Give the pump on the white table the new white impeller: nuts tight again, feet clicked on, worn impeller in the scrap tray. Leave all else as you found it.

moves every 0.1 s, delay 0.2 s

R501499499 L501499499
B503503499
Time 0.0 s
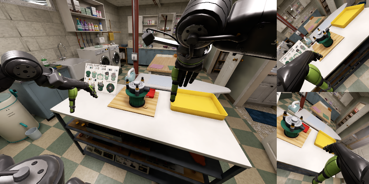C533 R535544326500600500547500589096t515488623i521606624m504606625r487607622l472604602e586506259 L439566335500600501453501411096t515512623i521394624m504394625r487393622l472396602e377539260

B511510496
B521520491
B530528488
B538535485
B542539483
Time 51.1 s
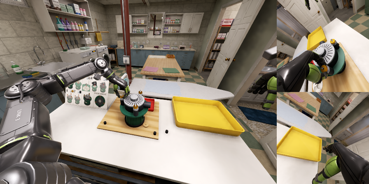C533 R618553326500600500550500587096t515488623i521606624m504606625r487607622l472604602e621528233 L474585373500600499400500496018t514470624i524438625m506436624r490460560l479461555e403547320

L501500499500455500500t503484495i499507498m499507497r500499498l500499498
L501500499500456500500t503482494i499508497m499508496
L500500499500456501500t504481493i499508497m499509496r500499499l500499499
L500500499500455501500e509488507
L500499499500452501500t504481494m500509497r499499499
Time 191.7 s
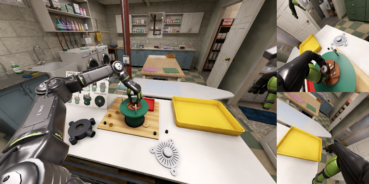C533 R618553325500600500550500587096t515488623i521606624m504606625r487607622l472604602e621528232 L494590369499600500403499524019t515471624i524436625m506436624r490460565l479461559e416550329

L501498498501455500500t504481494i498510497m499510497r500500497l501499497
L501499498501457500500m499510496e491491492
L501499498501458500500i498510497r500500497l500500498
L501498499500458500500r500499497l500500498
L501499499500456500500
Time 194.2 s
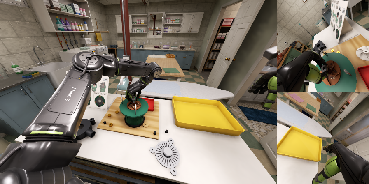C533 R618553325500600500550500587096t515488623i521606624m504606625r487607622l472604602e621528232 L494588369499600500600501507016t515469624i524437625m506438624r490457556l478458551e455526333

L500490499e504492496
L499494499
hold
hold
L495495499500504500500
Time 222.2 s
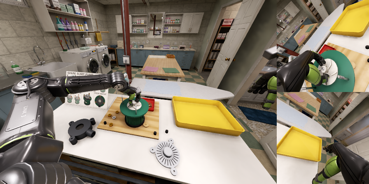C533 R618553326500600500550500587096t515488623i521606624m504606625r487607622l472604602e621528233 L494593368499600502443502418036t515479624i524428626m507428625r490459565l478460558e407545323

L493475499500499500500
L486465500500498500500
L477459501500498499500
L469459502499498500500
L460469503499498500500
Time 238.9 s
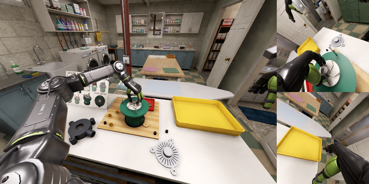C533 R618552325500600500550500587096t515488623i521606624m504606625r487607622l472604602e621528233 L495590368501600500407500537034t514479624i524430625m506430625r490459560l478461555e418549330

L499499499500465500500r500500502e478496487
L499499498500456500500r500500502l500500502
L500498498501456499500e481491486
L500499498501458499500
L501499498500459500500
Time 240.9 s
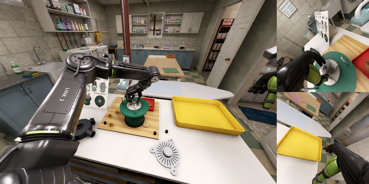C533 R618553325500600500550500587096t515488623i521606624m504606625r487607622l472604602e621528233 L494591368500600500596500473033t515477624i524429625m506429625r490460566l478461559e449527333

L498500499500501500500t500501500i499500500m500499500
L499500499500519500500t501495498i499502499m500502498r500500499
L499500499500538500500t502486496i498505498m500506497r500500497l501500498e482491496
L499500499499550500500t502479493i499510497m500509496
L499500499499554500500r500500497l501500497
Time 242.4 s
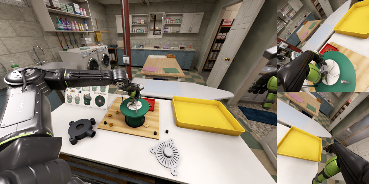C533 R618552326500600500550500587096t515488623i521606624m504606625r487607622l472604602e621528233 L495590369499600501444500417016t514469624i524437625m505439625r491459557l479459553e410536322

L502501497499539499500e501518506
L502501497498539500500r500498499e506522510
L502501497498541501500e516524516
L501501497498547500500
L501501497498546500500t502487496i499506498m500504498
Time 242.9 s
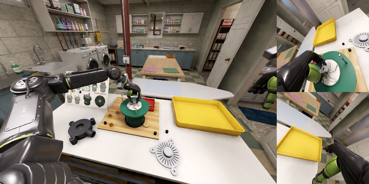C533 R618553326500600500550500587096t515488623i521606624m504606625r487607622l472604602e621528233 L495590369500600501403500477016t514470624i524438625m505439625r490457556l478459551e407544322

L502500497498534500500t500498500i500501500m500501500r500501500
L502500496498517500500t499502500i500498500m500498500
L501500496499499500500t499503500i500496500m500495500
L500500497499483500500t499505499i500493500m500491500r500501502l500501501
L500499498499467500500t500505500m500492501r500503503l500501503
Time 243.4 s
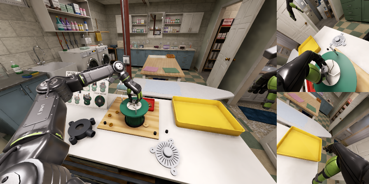C533 R618552325500600500550500587096t515488623i521606624m504606625r487607622l472604602e621528233 L495590369500600501406500534021t515473625i524437625m505439624r490458556l478459551e417549329

L500499498500456500500t501503500m501495501r500501506l500501503e476492484
L500499498500455500500t501501500i500498500r500501504l501501506
L500498498500458499500t501499500m501499500r500500503l500500504
L500499498500459500500r500500502l500500503
L501499499500459500500r500500502l500500502
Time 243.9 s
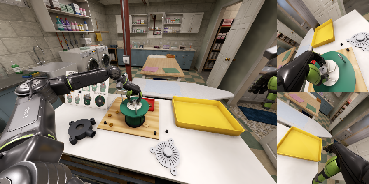C533 R618552325500600500550500587096t515488623i521606624m504606625r487607622l472604602e621528233 L495591369500600500403500474033t515478624i524430625m506430625r490460561l478460555e408547323

L501499499500459500500r500500502e507489503
L500499499500458500500r500500502e515483507
L500498499501456501500r500500502l501500501
L500498499501454501500
L500499499500449501500l500501501e540483518
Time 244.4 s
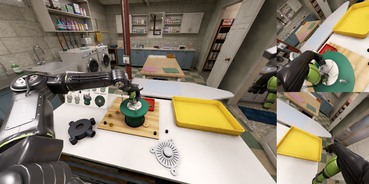C533 R618553326500600500550500587096t515488623i521606624m504606625r487607622l472604602e621528233 L495591368500600500457500410033t515477624i524429625m507429625r490460565l478460559e408542323

L500498500500446501500
L500498500501445501500e550485516
L499499499500445501500
L499499498500444501500e552483507
L499499498500444501500e551480502
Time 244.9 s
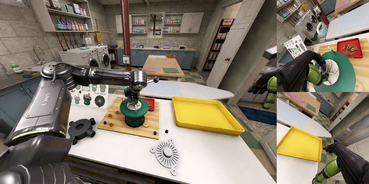C533 R618553326500600500550500587096t515488623i521606624m504606625r487607622l472604602e621528233 L495591369501600500551500414033t515477624i524429625m507429625r490460566l478461560e429534331

L499496499500445501500e546486500
L500498499500450500500t500492500i500507500m500508500e537496501
L500499499500464500500t500488500i500511500m500512500e526499500
L499500499500479500500i500511500e516498499
Lt500497499i499500500m500501499l501500499
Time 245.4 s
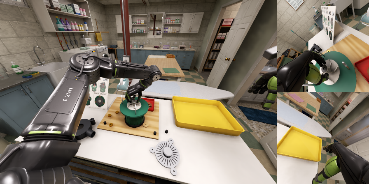C533 R618553325500600500550500587096t515488623i521606624m504606625r487607622l472604602e620528233 L494591368500600500600500495025t515473624i524433625m507434625r490460566l478461560e452527333

L499499499500498500500t502488496i499502498m499504497r500500498l501499498
Lt503481493i498506497m499508495r500500497l501500497
Lt503480493i499508497m499509496l501500497
L499498499500503500500t503480493i499509497m500510496r500500497l501500497
L498498499500509499500t502487496i499506498m500508497r500500497
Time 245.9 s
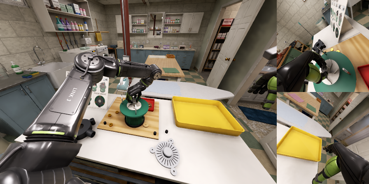C533 R618553325500600500550500587096t515488623i521606624m504606625r487607622l472604602e621528232 L495591368500600500600500508018t515470624i523436625m506436625r490460564l479461558e456527333

L498499499500519499500t501487496r500500497l500500498
L498499499500536500500i499506499r500500497l500500498
L499499499500549500500m500507498l500500498e474490494
L499500499499554500500t500484495i499507498r500499498l500499498
L499500499499554500500t500482495i499508498m500508497e460497492
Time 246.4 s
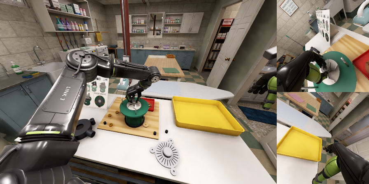C533 R618553325500600500550500587096t515488623i521606624m504606625r487607622l472604602e621528233 L494591368500600500594500467018t516470624i523436625m506437625r491460559l479461554e451525332

L500501499499554499500t500480493i499509497m499510496r499499498l500499499e452510494
L500501499499555499500r499499499l500499499
L500501498499555499500
L500501498500554499500r500499499l500499499
L501501498500551499500
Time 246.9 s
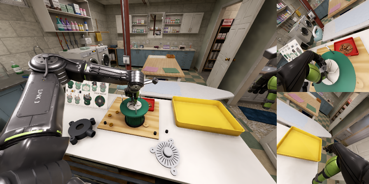C533 R618552326500600500550500587096t515488623i521606624m504606625r487607622l472604602e621528233 L495591369500600500529500404017t515469624i524437625m506437625r490459557l479459552e427526328

L501501498499548500500e471518488
L501501498499545499500
L501501498499541499500
L502501498499539499500
L502501498499539499500e501515505
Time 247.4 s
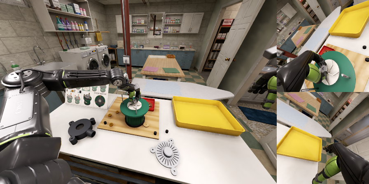C533 R618552326500600500550500587096t515488623i521606624m504606625r487607622l472604602e621528233 L494590369500600501433500426017t515469624i524437625m505437625r490458556l478458551e408537321

L502500498499539500500e505521509
L502500498499541500500e514525515
L502500498498546500500
L502500498498546500500t501486496i499504499m500506498r500499500
L502500498498535500500t500497500i500501500m500501500r500499500
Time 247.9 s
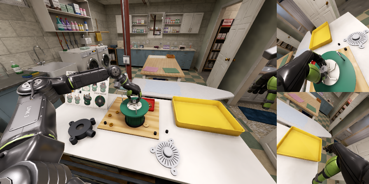C533 R618553326500600500550500587096t515488623i521606624m504606625r487607622l472604602e621528233 L494591369500600501400500493017t515470624i524438624m506438625r490458556l478458551e409547324

L502500497498519500500t499501500i500498500m500498500r500501500
L502500497499501500500t499503500i500497500m500496500r500501500
L501500497499484500500t499504499i500494500m500492500r500501501l500500501
L500499497499468500500t500504499i500494500r500501504l500501504
L500499498500457500500i500496501r500501503l500501503e477493485
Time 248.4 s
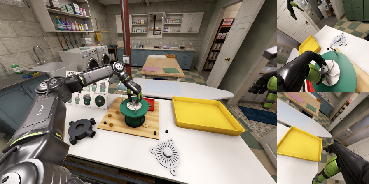C533 R618553325500600500550500587096t515488623i521606624m504606625r487607622l472604602e621528233 L494591369500600501405500532023t515474625i524436625m506436625r490459556l478458551e417549329

L500498498500455500500t501501500i500498500m501499500r500501506l501502505
L500498498500458499500i500499500l500500503
L501499499500459499500t500500501i500499500r500500504l500500503
L501499499500459500500r500500502l500500502e500489498
L500499499500459501500r500500502
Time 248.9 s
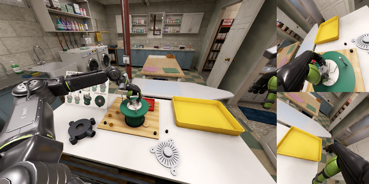C533 R618552326500600500550500587096t515488623i521606624m504606625r487607622l472604602e621528233 L494591368500600500411500454032t515477624i524430625m506430625r490460563l478460557e406547322

L500498499501458501500r500500502
L500499499501456500500l501500501e521485511
L500499499500454500500
L500498499500450501500l500501501
L500498500500446501500e548483519
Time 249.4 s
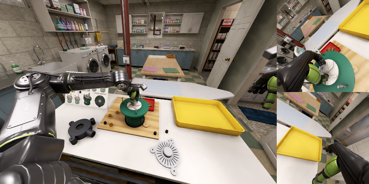C533 R618553326500600500550500587096t515488623i521606624m504606625r487607622l472604602e621528233 L495591368501600500471500404033t515478625i524429625m506430625r490460566l479460559e410541324

L500498500501445501500
L499498499500444502500e552490514
L499499498499444501500e553484508
L499499498500444501500e551481503
L499497499500445501500e547485500
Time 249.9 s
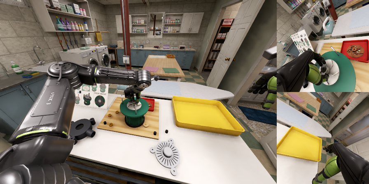C533 R618553326500600500550500587096t515488623i521606624m504606625r487607622l472604602e621528233 L494591369501600500558500419033t515478625i524429625m506430625r490460566l478461560e433533333

L499498499500449501500t500492500i500507500m500507500e540493500
L500498499500462500500t500487500i500511500m500511500
L500499499500480500500t500491500i500509500m500508500
L499500499500498500500t501495498i499501499m500501499r500500499l501500499
L499500499500515500500t502488495i498504498m499504497r500500497l501499498e496495498
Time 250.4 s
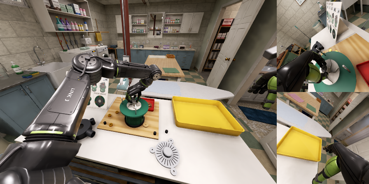C533 R618553325500600500550500587096t515488623i521606624m504606625r487607622l472604602e620528233 L494591368500600500600500502019t515470625i524436626m507436626r490460566l478461560e454528333

L499500499500534500500t503480493i498508497m499507496l501500497
L498500499500548500500i499509497r500500497l501500497
L498500499499554499500t501481494i499510497m500508497r500500497l500500498e464493493
L498500499499555499500r500500497l500500498
L499500499499555500500r500500497l500500498
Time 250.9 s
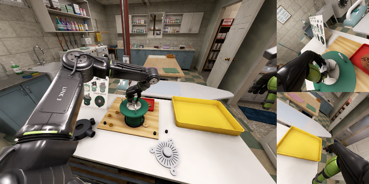C533 R618553325500600500550500587096t515488623i521606624m504606625r487607622l472604602e620528233 L494591368500600500592500460017t516468624i524436625m505437624r490460563l479461557e447525332

L500501499499555500500m500508497r500500497l501499498e453508490
L500501499499555499500
L500501498500554499500r499499498l500499498
L501501498500550499500e460520486
L501501498499547499500
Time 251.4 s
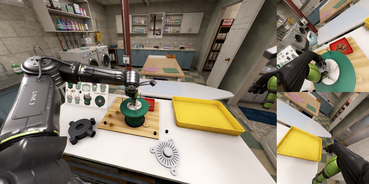C533 R618553326500600500550500587096t515488623i521606624m504606625r487607622l472604602e621528233 L495591369500600499500499400016t515468624i524436625m505437624r491460559l479460553e423528327

L501501498499544499500t501482494r500499499l500499499
L502501498500541499500
L502501498499539500500
L502501498499539500500r500499499e500518505
L502501498499539499500e503523508
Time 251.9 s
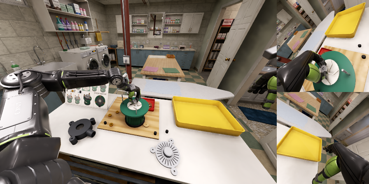C533 R618552326500600500550500587096t515488623i521606624m504606625r487607622l472604602e621528233 L495591369500600501425500434016t513468624i524437625m505437624r490459557l478459552e407538320

L502501498499540500500e511524513
L502501498499545500500t503480493r500499499e522523519
L502500498498548500500t502485495i499506498m501506498
L503500498498538500500t500495499i500502500m500502500
L503500497498524500500t499501500i500499500m500499500r500501500
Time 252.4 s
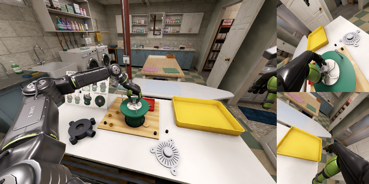C533 R618552326500600500550500587096t515488623i521606624m504606625r487607622l472604602e621528233 L494591369500600501400500507016t514469624i524437625m505437624r490458556l478458551e411548326

L502500497498511500500t499502500i500497500m499496500
L501500497499504500500t499503500i500494500m500494500
Lt500505500i500493501m500493501r500501502l500501501
Lt501506500m501496501r500501506l500502505
Lt501504500m501498501r500501505l500501504
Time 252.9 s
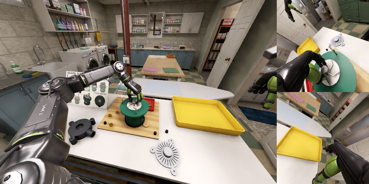C533 R618552325500600500550500587096t515488623i521606624m504606625r487607622l472604602e621528233 L494591369500600501407500538024t514473625i524434625m505434624r490458556l478458551e418550330

Lt501501500
L501499498r499499504l500500502
hold
Lt500499500
Lr500500502l501500502
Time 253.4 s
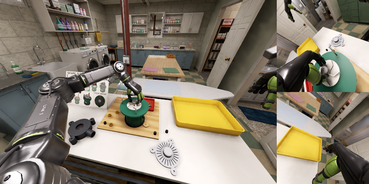C533 R618552325500600500550500587096t515488623i521606624m504606625r487607622l472604602e621528233 L495591368500600500407500538033t515478625i524430626m506430625r490460562l478460556e418550330

hold
Lr500501501
L500499498500496500500l500501501
L500499498500489500500
L499499499500477500500
L499499499500462500500
L499499498501454500500
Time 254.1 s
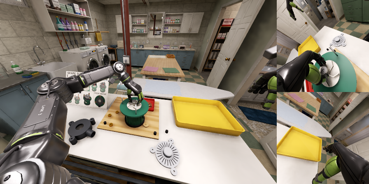C533 R618553325500600500550500587096t515488623i521606624m504606625r487607622l472604602e621528233 L495591368500600500405500531032t515477625i524430626m506430625r490460566l478461559e417550329

L500498498501455500500e482493487
L501498498500457499500
L501499499500458499500
L501499499500458500500
L501498499500457501500
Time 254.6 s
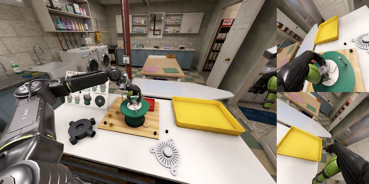C533 R618552325500600500550500587096t515488623i521606624m504606625r487607622l472604602e621528233 L495591368500600500408500462032t515477625i524430626m506430625r490460566l478461559e406548322

L500498499500453501500
L500498499501449501500
L500499499501446501500
L500499500501445501500e545486520
L500498500501444501500
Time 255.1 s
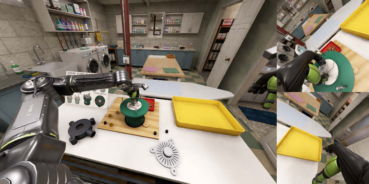C533 R618553326500600500550500587096t515488623i521606624m504606625r487607622l472604602e621528233 L495591368500600499477500403032t515477625i524430626m506430625r490460566l478461559e413545327

L500498499500444501500e551480513
L499499498499444501500e552470506
L498497499500444501500e552466500
L498497499500445501500e550471496
L499497499501448501500t500494500i500507500m500506500e541487498
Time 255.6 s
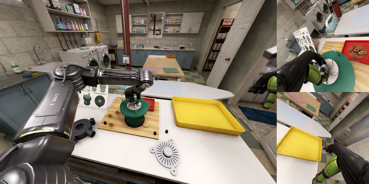C533 R618553325500600500550500587096t515488623i521606624m504606625r487607622l472604602e621528233 L495591368501600500565499424032t515477625i524430626m506430625r490460566l478461559e438534334

L500497499501461500500t500497500i500503500m500502500e528498500
L499499499500478500500t500493499i499504499m500503499r500500499l501500499e517498499
L498499499500497500500t500495500i500502500m500505500r501500500l501500500
L498499499500513500500i500501500m500505500
L499500499499532500500t500502500m500504500e486493497
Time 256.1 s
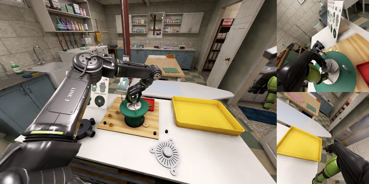C533 R618553325500600500550500587096t515488623i521606624m504606625r487607622l472604602e620528233 L495591368500600500600500504024t515473624i524433625m506433625r490460566l478461559e455526333

L499500499499547500500t500498499i500502499m500501499
L499500499499553500500t500494498i499505499m500502499r499500499l500500499
L500500499500554499500t501491498i499506499m500503499r499500497l500500497
L500500499500554499500l501500497
L501500499499554500500m500504499r500500497
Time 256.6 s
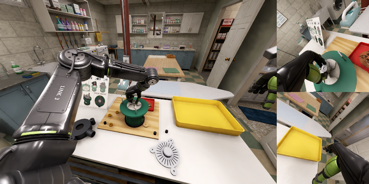C533 R618553325500600500550500587096t515488623i521606624m504606625r487607622l472604602e621528233 L494591368500600499582500443019t515470624i524434625m506437625r490460566l479461559e445523331

L502501498499554500500r500500497l501499497
L502501498499554499500
L502501498499551499500r500500497l500500498
L502501497500549499500r500499497l500500498e467519487
L503501497499545499500
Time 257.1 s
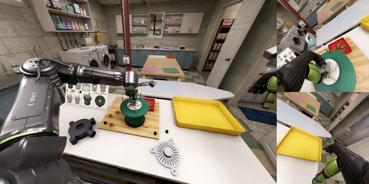C533 R618553326500600500550500587096t515488623i521606624m504606625r487607622l472604602e621528233 L495591369500600500494500400018t514469624i524435626m506437625r490460561l479460554e419530325

L503500497499541499500
L502500496499539499500m500503499r500499498l500499499
L502501496499539499500e497517502
L503500497499539500500e504521508
L503500496498537500500i500502499m501503499r500499499l500499499e509521511
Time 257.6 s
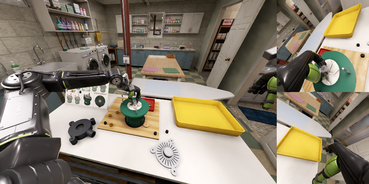C533 R618553326500600500550500587096t515488623i521606624m504606625r487607622l472604602e622528233 L495591369500600501422500437018t514470624i524436625m506438625r490459558l479460552e407539320

L502500497498529499500e510514510
L502500498499519499500
L502500498499510500500
Lt497491498r499499499
hold
